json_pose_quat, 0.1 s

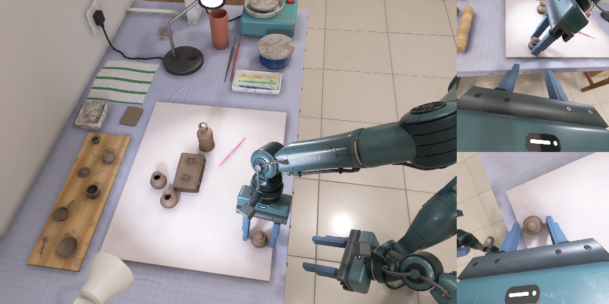R 548 -323 34, 32 26 -91, 61 -79 -1, 51. L 486 -215 66, 43 -75 -50, -87 -50 -1, 54. Camera 777 -41 854, -31 -51 -80, -82 58 -6
{"right": {"position": [0.548, -0.323, 0.034], "rotation": [0.072, -0.925, -0.316, -0.199], "gripper": 0.051}, "left": {"position": [0.486, -0.215, 0.066], "rotation": [0.249, 0.747, -0.436, 0.435], "gripper": 0.054}}

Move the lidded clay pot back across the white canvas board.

{"right": {"rotation": [0.071, -0.925, -0.317, -0.198], "gripper": 0.048}}
